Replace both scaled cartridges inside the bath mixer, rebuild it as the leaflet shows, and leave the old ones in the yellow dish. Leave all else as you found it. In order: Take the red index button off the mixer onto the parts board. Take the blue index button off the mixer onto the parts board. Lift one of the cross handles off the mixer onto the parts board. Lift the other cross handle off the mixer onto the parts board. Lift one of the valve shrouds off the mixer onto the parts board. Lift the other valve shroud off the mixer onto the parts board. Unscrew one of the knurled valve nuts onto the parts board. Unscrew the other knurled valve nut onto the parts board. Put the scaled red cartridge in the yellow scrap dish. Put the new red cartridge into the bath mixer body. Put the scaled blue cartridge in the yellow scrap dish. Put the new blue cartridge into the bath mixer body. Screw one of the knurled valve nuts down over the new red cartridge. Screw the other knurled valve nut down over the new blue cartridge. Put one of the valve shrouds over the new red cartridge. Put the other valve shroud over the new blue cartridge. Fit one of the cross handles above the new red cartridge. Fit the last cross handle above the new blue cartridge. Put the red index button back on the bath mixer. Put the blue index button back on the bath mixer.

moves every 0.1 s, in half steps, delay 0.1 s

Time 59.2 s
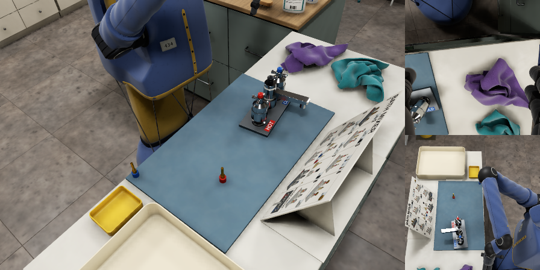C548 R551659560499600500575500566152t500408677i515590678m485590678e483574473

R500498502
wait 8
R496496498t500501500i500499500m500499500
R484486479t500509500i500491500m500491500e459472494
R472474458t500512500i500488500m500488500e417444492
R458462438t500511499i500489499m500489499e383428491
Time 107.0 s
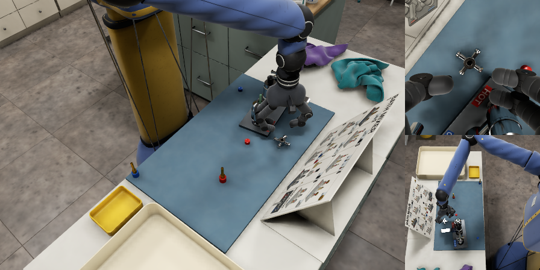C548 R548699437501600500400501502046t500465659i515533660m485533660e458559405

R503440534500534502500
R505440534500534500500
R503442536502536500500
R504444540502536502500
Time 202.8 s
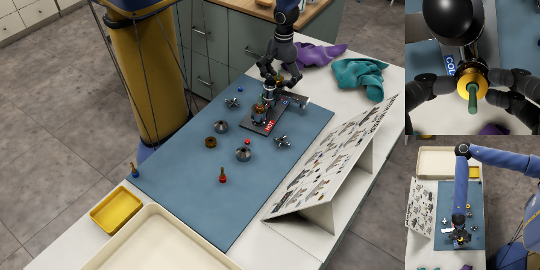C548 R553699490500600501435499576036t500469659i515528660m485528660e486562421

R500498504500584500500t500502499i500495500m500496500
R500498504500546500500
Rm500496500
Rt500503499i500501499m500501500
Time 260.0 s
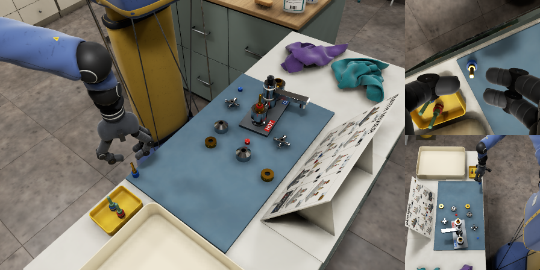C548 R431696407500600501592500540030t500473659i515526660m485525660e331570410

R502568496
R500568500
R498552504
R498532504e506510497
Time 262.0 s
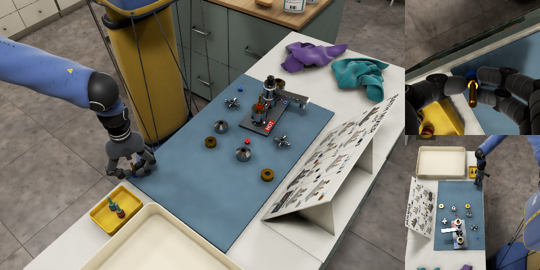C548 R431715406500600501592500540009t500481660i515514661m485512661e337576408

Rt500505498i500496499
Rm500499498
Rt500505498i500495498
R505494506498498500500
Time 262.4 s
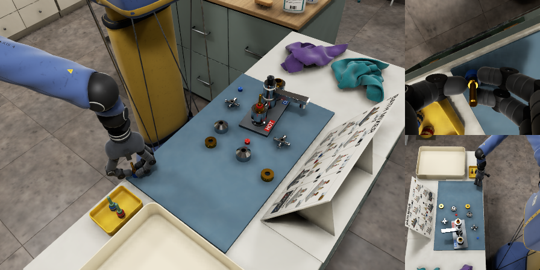C548 R431715406500600501592500540009t500482659i515515661m485511660e337576408

R520480516498488500500
R539462528500476500500
R558458541500468500500
R571464548500464500500e559486470
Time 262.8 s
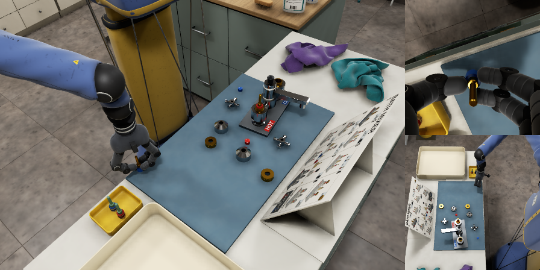C548 R437710409500600500586500551009t500482659i515515661m485511660e339575406

R575468551500462502500i500494497
R575470551500462502500
R575472553500462500500
R575470553502462500500
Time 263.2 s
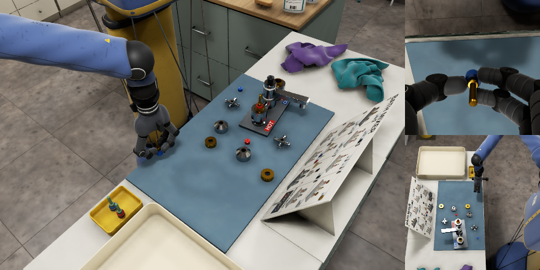C548 R453704420499600499568501573009t500482659i515515661m485511660e356572399

R575470553502462500500e586484476
R575472551500464500500e590484477
R575470551500462500500e591488481
R575470553500462500500e589488486
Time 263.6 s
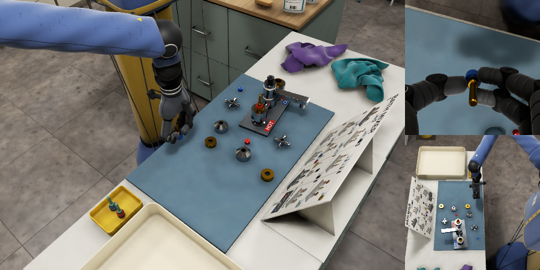C548 R469698432500600500545501589009t500482659i515515661m485511660e376569394

R575472553502462500500e589484490
R575472553502462500500e590488494
R575470551500462498500e588484498
R577468551500464498500m500499500
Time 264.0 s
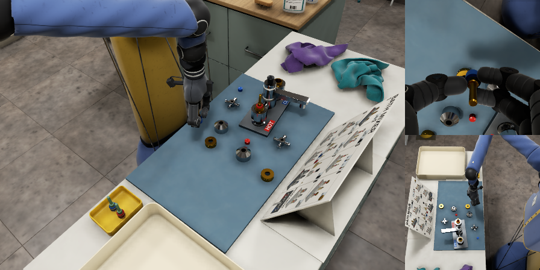C548 R485692443500600500517500599009t500482659i515515661m485511660e397566392

R575472553500464500500
R575472553500462500500
R575472553500462500500e591482511
R575472551500462500500e590480516
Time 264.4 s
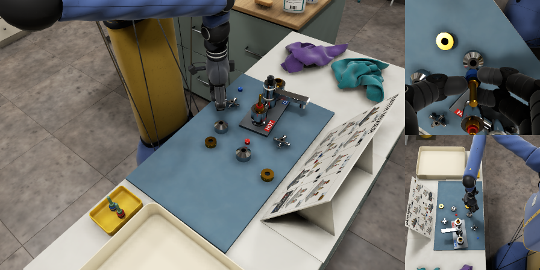C548 R501686454500600500488500599009t500482659i515515661m485511660e419562393

R575470553500462500500i500493496e586484518
R575470553502462498500e585476524
R575470553502462498500t500505497e592444534
R575472551500462500500e592442538
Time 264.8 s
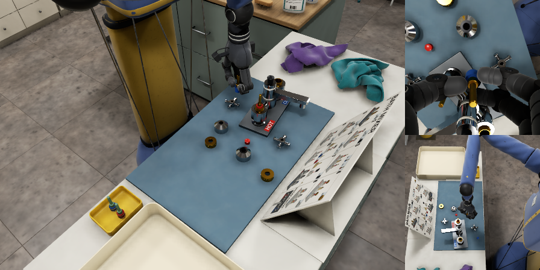C548 R520680467500600500457500590008t500482659i515515661m485511660e446552400

R575472553500462500500e582462536
R575472553500462498500t500506497i500492496m500498500
R575476551500462498500
R575480551500464500500
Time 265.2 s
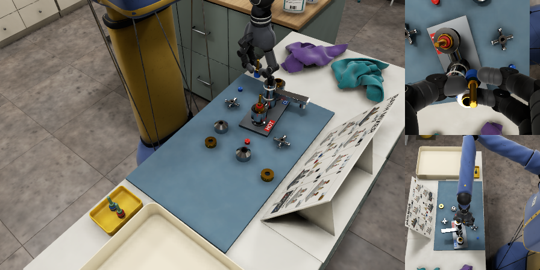C548 R534675477500600500435500576008t500482659i515515661m485511661e460547407

R573488551500466500500
R569494550500466498500e568494542
R556498539500474498500
R539496528500482498500
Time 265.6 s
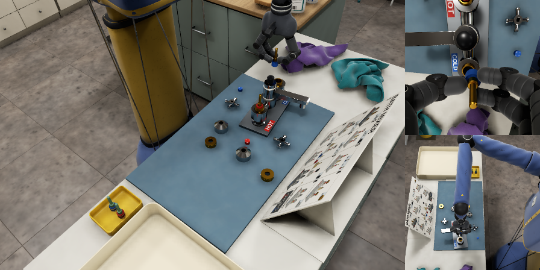C548 R549673487500600500418500557008t500482659i515515661m485511661e477545417

R517498514t500505497i500493496m500499499
hold
R498498502
R500498504500498500500
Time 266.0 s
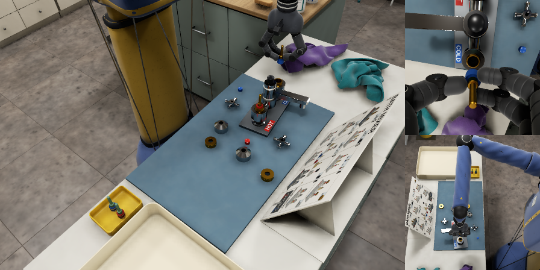C548 R553673490500600500415500553008t500482659i515515661m485511661e481544420

hold
hold
R500524504
R500552504
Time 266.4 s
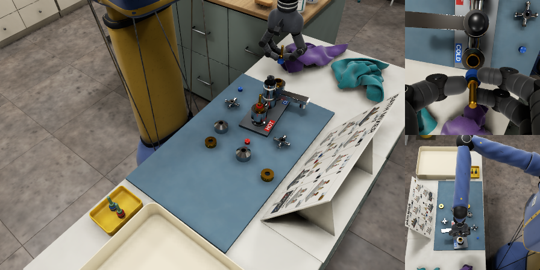C548 R553674490500600500415500552008t500482659i515515661m485511661e482544420

R500566504
R500564504500502500500
R500548504t500506497i500492496e510536503
R500532504i500492495e504520500
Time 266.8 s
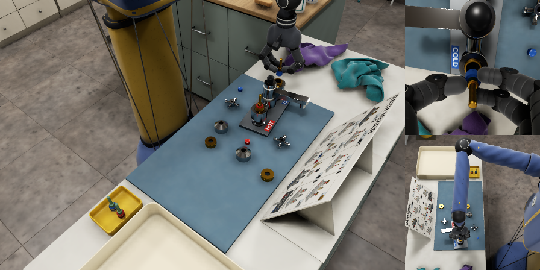C548 R553688490500600500415500553008t500482659i515515661m485511661e484554420

R498514504
Rt500504497i500494496
hold
hold
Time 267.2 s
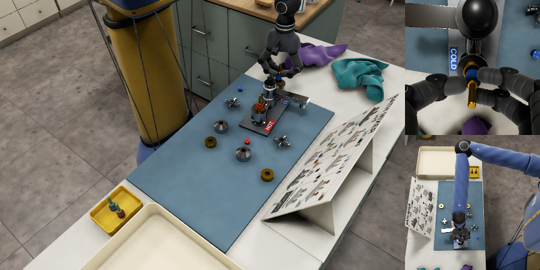C548 R553691490500600500415500553008t500482659i515515660m485511660e485557421

R502500502
R502504502
R500508504
R500506504
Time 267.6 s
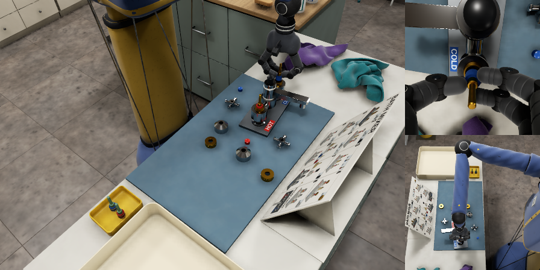C548 R553692490500600500415500553009t500482659i515515660m485511660e485558421

R500504502
R500504502
R500504502
R500504504
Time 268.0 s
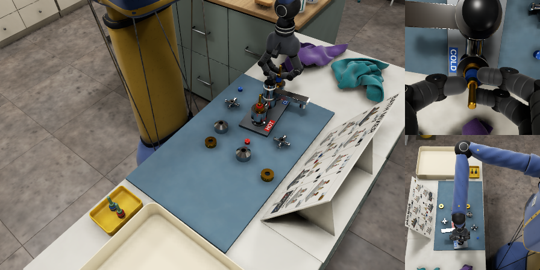C548 R553694490500600500415500553009t500482659i515515660m485511660e485558421

R500504504
R500504502
R500504502
R500508504
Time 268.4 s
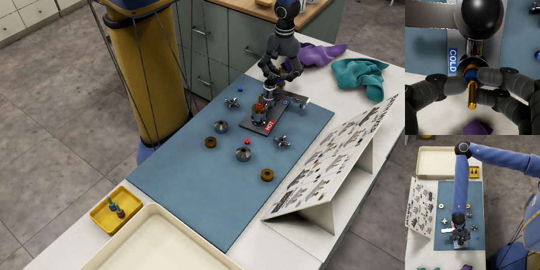C548 R553695490500600500415500553009t500482659i515515660m485511660e486559421

R500508504
R500506502
R500504504
R500504504
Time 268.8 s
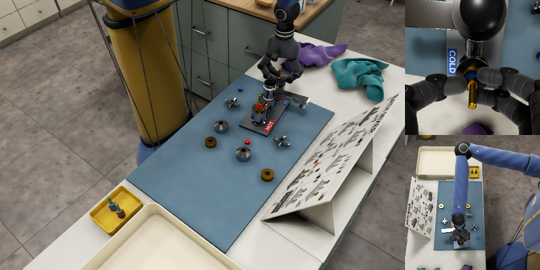C548 R553697490500600500415500553009t500482659i515515660m485511660e486561421

R500504504
R500504504t500505498i500493497
R500496504t500506498
hold
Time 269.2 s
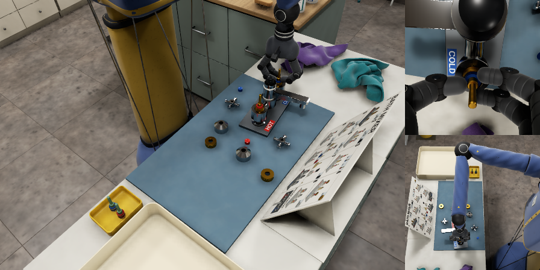C548 R553697490500600500415500553009t500482659i515515660m485511660e486561421

hold
Rt500505497i500492496
R500498504
hold
Rt500503499i500496498m500499500
Rt500501500i500499500m500501500
Rt500498500i500502500m500502500
